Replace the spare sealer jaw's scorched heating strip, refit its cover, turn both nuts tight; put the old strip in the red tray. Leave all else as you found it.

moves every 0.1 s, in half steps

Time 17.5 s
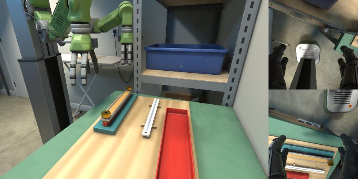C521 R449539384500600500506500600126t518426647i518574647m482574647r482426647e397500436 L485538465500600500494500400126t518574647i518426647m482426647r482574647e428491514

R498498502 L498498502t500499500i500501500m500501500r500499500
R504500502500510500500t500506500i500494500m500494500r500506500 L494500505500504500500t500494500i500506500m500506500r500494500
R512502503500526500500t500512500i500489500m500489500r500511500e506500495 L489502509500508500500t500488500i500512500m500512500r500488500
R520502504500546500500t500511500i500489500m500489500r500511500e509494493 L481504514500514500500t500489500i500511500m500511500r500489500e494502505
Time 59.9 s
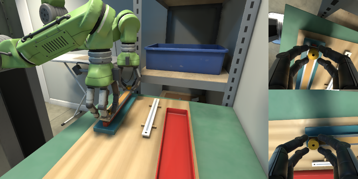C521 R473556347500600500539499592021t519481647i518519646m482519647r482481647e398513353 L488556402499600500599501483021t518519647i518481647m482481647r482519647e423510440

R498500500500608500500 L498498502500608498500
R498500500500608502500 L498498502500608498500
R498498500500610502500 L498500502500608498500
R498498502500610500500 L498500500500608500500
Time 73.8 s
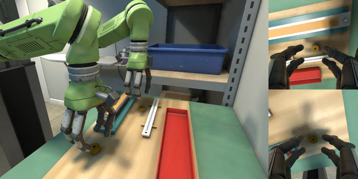C521 R469559324500600500436500423041t518472646i518529647m482528646r482472647e396502350 L498551376501600499552500585046t518531647i518469647m482469647r482531647e438506424

R498478502500588500500 L462492526502594502500
R498478502500584500500 L462500526502594502500
R498480500500578500500 L464502524500590500500
R500482500500568500500 L468502519500582500500
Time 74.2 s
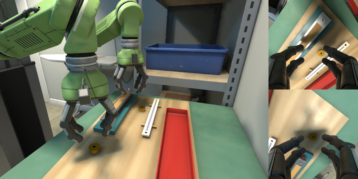C521 R469554324501600500403501477041t518472646i518529647m482528646r482472647e396503350 L490550382500600499595500531046t518531647i518469647m482469647r482531647e431507428

R500486502500560502500 L473502517500572500500
R498488502500552502500 L477500516500560500500
R498488502500542500500 L481500514502548500500
R498490500498532500500 L485500511502536500500
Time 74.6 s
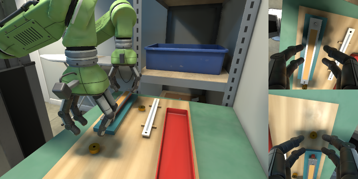C521 R469552324500600501401500517041t518472646i518529647m482528646r482472647e397504349 L485551385500600500599500485046t518531647i518469647m482469647r482531647e426507432

R498492500500524500500 L489500507500526500500
R498496502500512500500 L492500505500514500500
hold
hold
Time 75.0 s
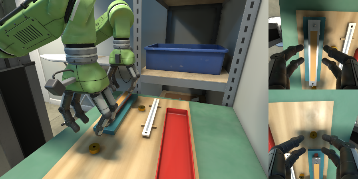C521 R469551324500600500404500528041t518472646i518529647m482528646r482472647e397504349 L484551386500600500596500472046t518531647i518469647m482469647r482531647e425507433

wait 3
R498500502
hold
hold
R498498502 L500512502
L500524502
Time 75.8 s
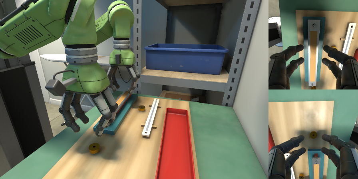C521 R469551324500600500404500528041t518472646i518529647m482528646r482472647e397504349 L484552386500600500596500473046t518531647i518469647m482469647r482531647e425508433

L498532502
L498532500
L498526500
L498518502
